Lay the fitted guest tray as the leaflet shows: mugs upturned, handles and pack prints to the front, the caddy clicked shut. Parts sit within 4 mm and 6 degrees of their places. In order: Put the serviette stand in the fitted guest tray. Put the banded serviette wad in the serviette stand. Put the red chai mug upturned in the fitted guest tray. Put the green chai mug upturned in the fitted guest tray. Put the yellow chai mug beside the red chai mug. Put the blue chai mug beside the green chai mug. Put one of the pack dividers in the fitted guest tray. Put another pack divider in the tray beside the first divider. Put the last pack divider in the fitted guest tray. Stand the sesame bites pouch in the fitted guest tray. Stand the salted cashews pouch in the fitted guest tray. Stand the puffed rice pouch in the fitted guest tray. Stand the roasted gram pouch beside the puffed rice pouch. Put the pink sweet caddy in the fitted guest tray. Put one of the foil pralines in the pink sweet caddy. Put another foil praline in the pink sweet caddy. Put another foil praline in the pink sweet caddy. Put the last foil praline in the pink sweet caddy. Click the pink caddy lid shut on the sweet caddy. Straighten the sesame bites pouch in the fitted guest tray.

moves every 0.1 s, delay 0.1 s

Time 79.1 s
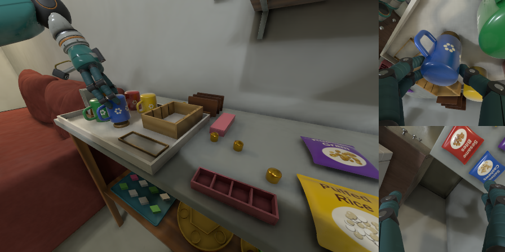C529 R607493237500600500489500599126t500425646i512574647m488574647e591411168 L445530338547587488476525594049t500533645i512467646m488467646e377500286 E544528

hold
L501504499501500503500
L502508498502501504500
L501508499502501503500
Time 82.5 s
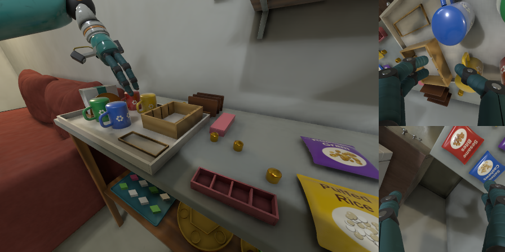C529 R607493237500600500489500599126t500425646i512574647m488574647e591411168 L458522347546586478446547570034t500525645i512475647m488475647e384490305 E544528

L536500506483480509500t500496499i500503499m500503499
L537500507484479510500t500482493i500514495m500514495
L537499507486479512500t500498500i500502500m500502500
L536499507488479514500t500485494i500513496m500513496
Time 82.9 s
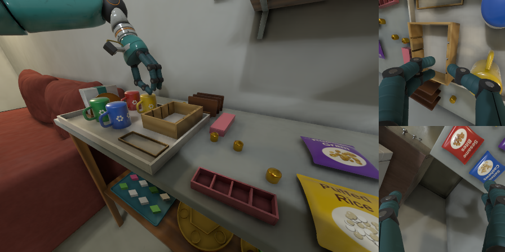C529 R607493237500600500489500599126t500425646i512574647m488574647e591411168 L474522349540587470421549537008t500511642i512486644m488486644e394479319 E544528

L534499508491478514500t500505503i500497502m500498502
L531498509493477514500t500495499i500504499m500505499e531493523
L530498508494477515500t500508504i500495503m500495503e533506521
L530499506495477515500i500497502
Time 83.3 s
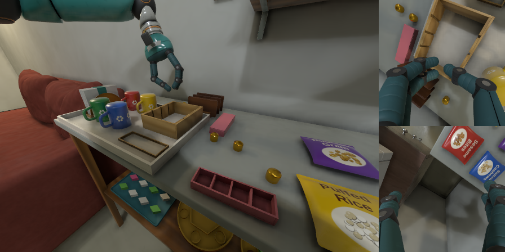C529 R607493237500600500489500599126t500425646i512574647m488574647e591411168 L488522353529591470405531502006t500511643i512487645m488488645e408475330 E544528

L529499506497476515500
L528499506499475514500
L525499506501475514500
L523500507502475513500
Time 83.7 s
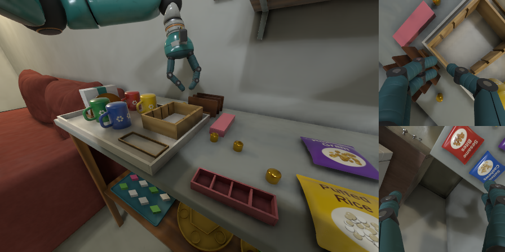C529 R607494237500600500489500599126t500425646i512574647m488574647e591411168 L500521356517596477406509467015t500516645i512485647m488485647e423478337 E544528

L521500508503475512500
L519501508504474512500
L517501507505474511500
L514502506506474510500
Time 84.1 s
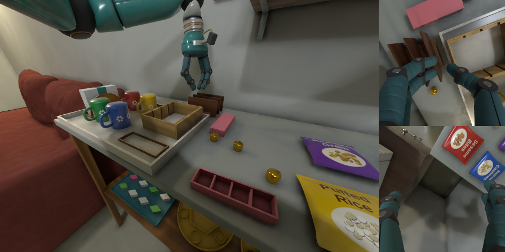C529 R607493237500600500489500599126t500425646i512574647m488574647e591411168 L508522359506599487425496434015t500516645i512485647m488485647e436479340 E544528

L511503504507476508500
L507504503506480507500e512496503
L503503502504488504500
L501501501
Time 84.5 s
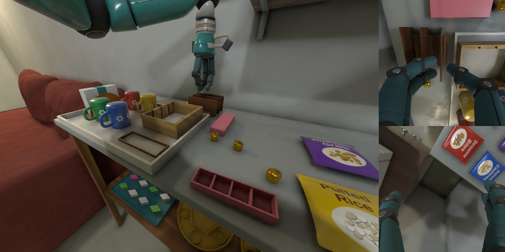C529 R607493237500600500489500599126t500425646i512574647m488574647e591411168 L511523361498600496447496415015t500516645i512485647m488485647e442478342 E544528

hold
hold
L500511499
L500522499501500499500
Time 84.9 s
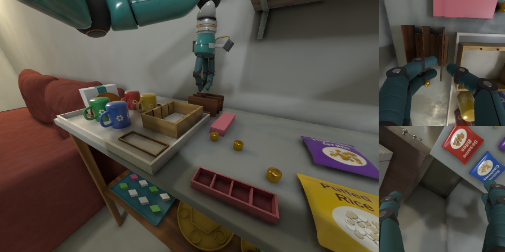C529 R607493237500600500489500599126t500425646i512574647m488574647e591411168 L511524361498600497447496415015t500516645i512485647m488485647e442478342 E544528

L500525499502500499500
L500521500
L500513500501500499500
L500504500
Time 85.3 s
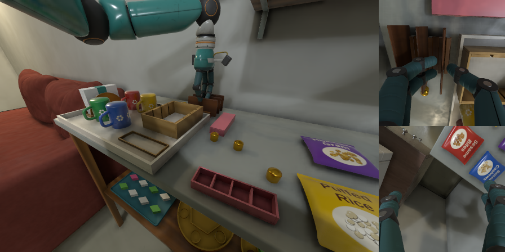C529 R607493237500600500489500599126t500425646i512574647m488574647e591411168 L511533361500600499447499415015t500516645i512485647m488485647e440482341 E544528

hold
hold
hold
Lt500496500i500504500m500504500
Li500505500m500505500
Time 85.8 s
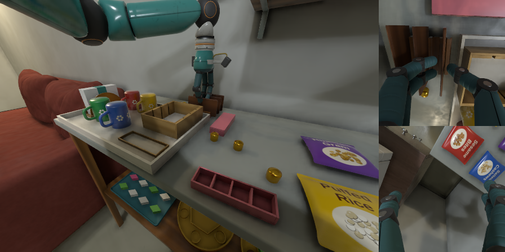C529 R607493237500600500489500599126t500425646i512574647m488574647e591411168 L511533361500600499447499415014t500516645i512485647m488485647e440482341 E544528

Lt500495500i500505500m500505500
Lt500495500i500505500m500505500
Lt500496500i500505500m500505500
Lt500495500i500505500m500506500
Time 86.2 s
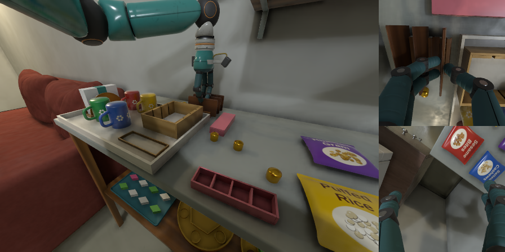C529 R607493237500600500489500599126t500425646i512574647m488574647e591411168 L511533361500600499447499415002t500510645i512491647m488491647e440482341 E544528

Lt500499500i500501500m500501500
Lt500494497i500504498m500504498
Lt500489494i500508496m500509495
Lt500485492i500511494m500512494
L500499500
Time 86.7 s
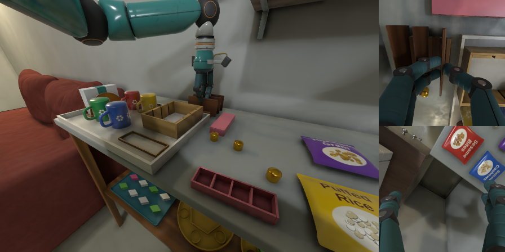C529 R607493237500600500489500599126t500425646i512574647m488574647e591411168 L511533361500600499447499415000t500509645i512492647m488493647e440482341 E544528

L500491500i500511495
L500482500
L498477499
L495475497
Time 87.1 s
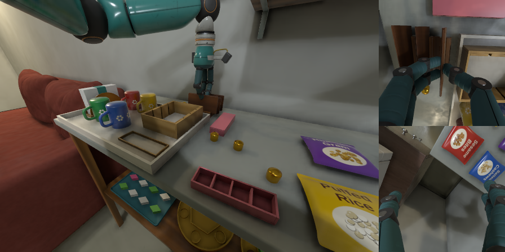C529 R607493237500600500489500599126t500425646i512574647m488574647e591411168 L511528361500600499447499415000t500508645i512492646m488493646e440480341 E544528

L486472491501500499500
L477472484502500499500
L468480479502499499500
L465492477502499499500
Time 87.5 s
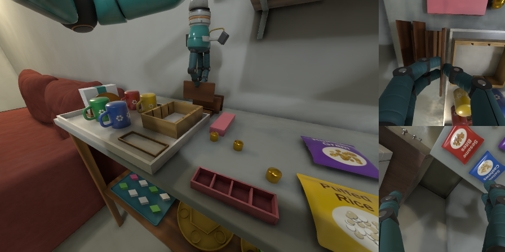C529 R607493237500600500489500599126t500425646i512574647m488574647e591411168 L504516356501600501447502415000t500508645i512492646m488493646e429472340 E544528

L471506481
L480514486501500499500
L490511493
hold
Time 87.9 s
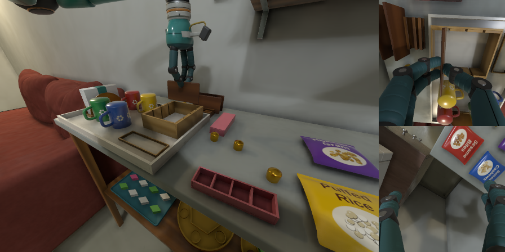C529 R607493237500600500489500599126t500425646i512574647m488574647e591411168 L492519348503600504448505415000t500508645i512492646m488493646e417467335 E544528

hold
hold
hold
L500504499502500500500
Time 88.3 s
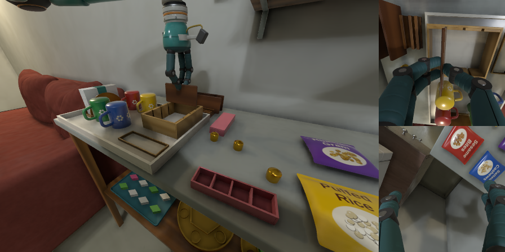C529 R607493237500600500489500599126t500425646i512574647m488574647e591411168 L492519348503600504448505415000t500508645i512492646m488493646e417467335 E544528

L500508499503501499500
L500509499503501499500
L500507500501500499500
L500504500
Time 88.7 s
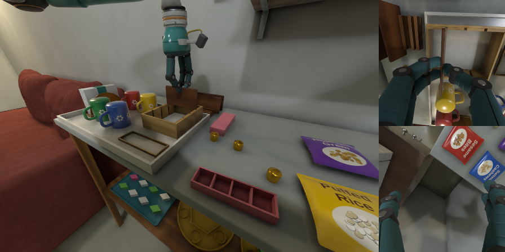C529 R607493237500600500489500599126t500425646i512574647m488574647e591411168 L492522348504600507448508415000t500508645i512492646m488493646e416468335 E544528

hold
hold
L499505500
L499511499501500500500
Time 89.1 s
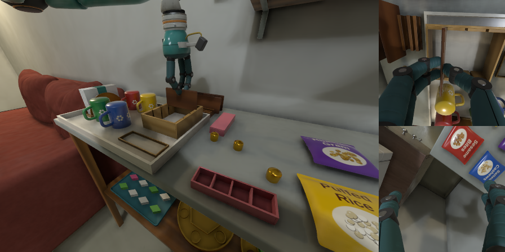C529 R607493237500600500489500599126t500425646i512574647m488574647e591411168 L492523348505600507448508415000t500508645i512492646m488493646e415468334 E544528

L500516499
L500518500
L500517500
L500513500
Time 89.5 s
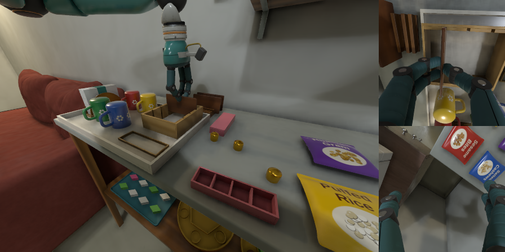C529 R607493237500600500489500599126t500425646i512574647m488574647e591411168 L492530348504600508448509415000t500508645i512492646m488493646e415471334 E544528

L500507500
hold
hold
Lt500490495i500508496m500509496
Lt500497499i500503499m500503499
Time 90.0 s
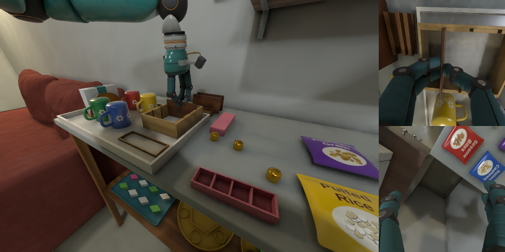C529 R607493237500600500489500599126t500425646i512574647m488574647e591411168 L492533348505600508448509415000t500509645i512492646m488492647e415472334 E544528

Lt500501500i500499500m500499500
L500501500t500502500i500498500m500498500
Lt500503500i500497500m500497500
Lt500504500i500496500m500496500
Lt500506500i500495500m500494500
Lt500504500
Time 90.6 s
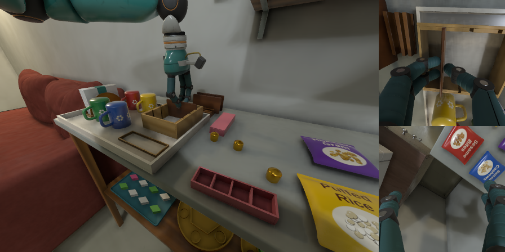C529 R607493237500600500489500599126t500425646i512574647m488574647e591411168 L492533348504600508448509415007t500513645i512488646m488489647e415472334 E544528

Li500497500
hold
L500497500
L500485500
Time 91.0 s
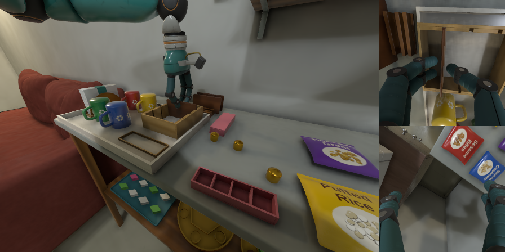C529 R607493237500600500489500599126t500425646i512574647m488574647e591411168 L492533348504600507448509415014t500516645i512485646m488485647e415472334 E544528

L502471501499500500500
L510466508498500501500
L520468517497500502500e528503512
L528477525496500503500
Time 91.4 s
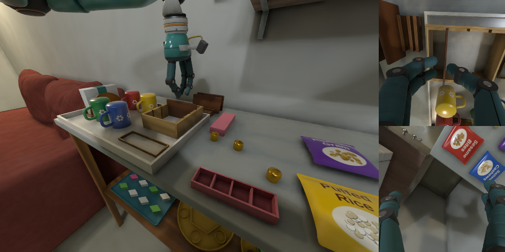C529 R607493237500600500489500599126t500425646i512574647m488574647e591411168 L495521350504600506448507415014t500516645i512485646m488485647e421470337 E544528

L533487530495500503500
L535498530495500502500e547508511
L534505529496500502500e545500508
L526514523498500502500
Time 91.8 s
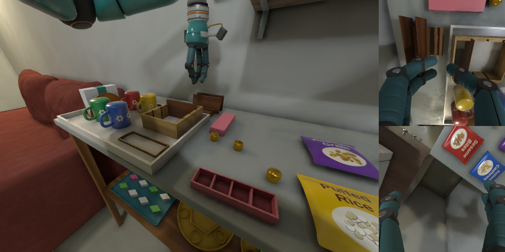C529 R607493237500600500489500599126t500425646i512574647m488574647e591411168 L509517362500600498448498415014t500516645i512485646m488485647e442473342 E544528

L517520516499500501500
L508515508
hold
hold
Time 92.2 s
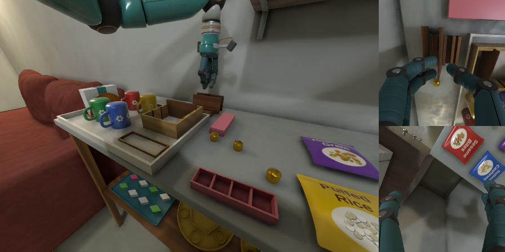C529 R607493237500600500489500599126t500425646i512574647m488574647e591411168 L516523368498600496447495415014t500516645i512485646m488485647e448476342 E544528

hold
L501512502498500501500
L501523503497500502500
L501525502497500502500
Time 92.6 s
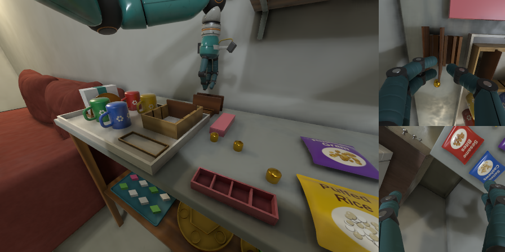C529 R607493237500600500489500599126t500425646i512574647m488574647e591411168 L516527368497600494448493415014t500516645i512485646m488485647e450478342 E544528

L501520501498500502500
L501512501
L500504500
L500501500
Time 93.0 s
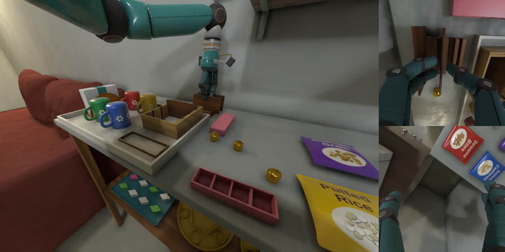C529 R607493237500600500489500599126t500425646i512574647m488574647e591411168 L516533369495600492448490415014t500516645i512485646m488485647e452481342 E544528

hold
Lm500501500
L501500502t500496499i500503499m500504499
L501499503t500491497i500507498m500508498
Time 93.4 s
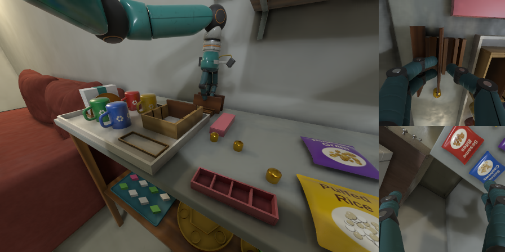C529 R607493237500600500489500599126t500425646i512574647m488574647e591411168 L517534369495600492448490415013t500515645i512486646m488486646e452481342 E544528

L501499503t500486494i500511496m500511495
Lt500503501i500498501m500498500
Lt500507503i500495502m500494502
Lt500509504i500494503m500493503
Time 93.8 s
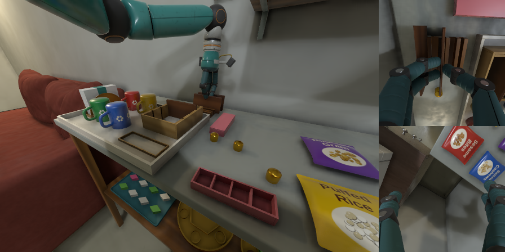C529 R607493237500600500489500599126t500425646i512574647m488574647e591411168 L517533370495600492448490415007t500513644i512488646m488488645e453481342 E544528

Lt500504501i500497501m500497501
Lt500501500m500498500
Lm500499500
Lt500499500
Lt500495500i500505500m500504500
Lm500505500
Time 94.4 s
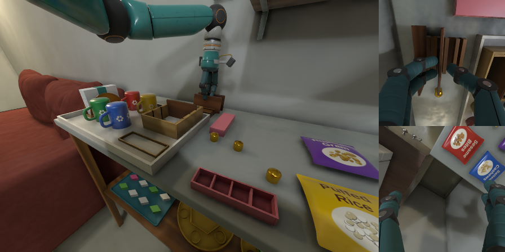C529 R607493237500600500489500599126t500425646i512574647m488574647e591411168 L517533370495600492448490415012t500515646i512486647m488486647e453481342 E544528

Lt500495500i500505500m500505500
Lt500495500i500505500m500505500
Lt500495500i500505500m500505500
Lt500499500i500505500m500505500
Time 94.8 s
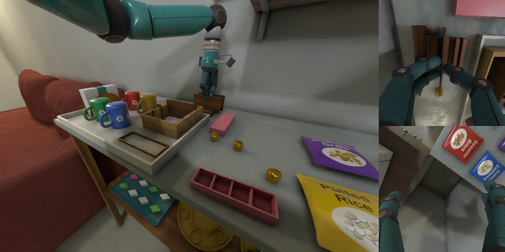C529 R607493237500600500489500599126t500425646i512574647m488574647e591411168 L517533370495600492448490415002t500510646i512491647m488491647e453481342 E544528

Lt500496498i500503498m500503498
Lt500490495i500507496m500506496
Lt500484492i500510495m500509495
Li500511495m500510495
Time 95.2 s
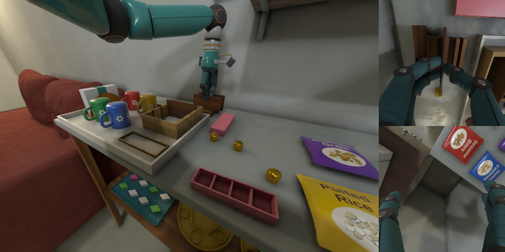C529 R607493237500600500489500599126t500425646i512574647m488574647e591411168 L517533370495600492448490415000t500509645i512493646m488492646e453481342 E544528

L500498500
L500489500
L500478500m500510496
L497469497500500499500
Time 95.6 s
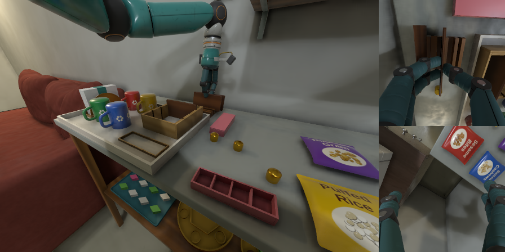C529 R607493237500600500489500599126t500425646i512574647m488574647e591411168 L517529370495600492448490415000t500508645i512493646m488492646e453479342 E544528

L491465490501500498500e484481502
L480467480503500498500e467473501
L470473470504500498500e455475497
L464482464503500498500e449480492
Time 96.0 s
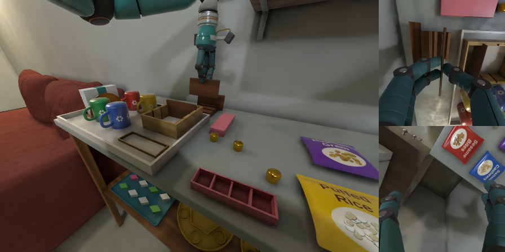C529 R607493237500600500489500599126t500425646i512574647m488574647e591411168 L509515362498600496448496415000t500508645i512493646m488492646e439469342 E544528

L463490462503500498500
L463500461503499498500
L464508462503499498500
L472517470502500498500
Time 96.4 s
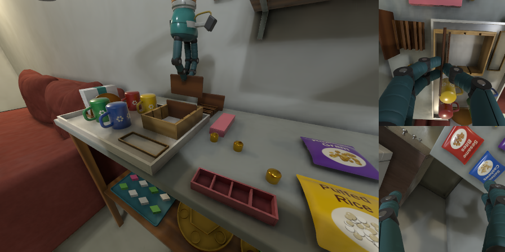C529 R607494237500600500489500599126t500425646i512574647m488574647e591411168 L493514346501600502448502414000t500508645i512493646m488492646e418459335 E544528

L481522479501500498500
L491515490
hold
hold
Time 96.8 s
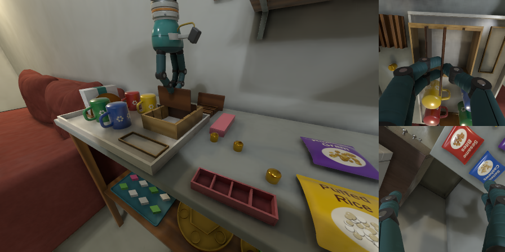C529 R607494237500600500489500599126t500425646i512574647m488574647e591411168 L487520340503600503448504414000t500508645i512493646m488492646e411455331 E544528

hold
L500501500
L500502500499499500500
L500503500
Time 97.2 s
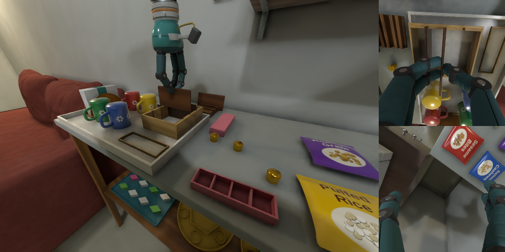C529 R607493237500600500489500599126t500425646i512574647m488574647e591411168 L487520340503600503449504414000t500508645i512493646m488492646e411455331 E544528

L500503500499499501500
hold
hold
hold
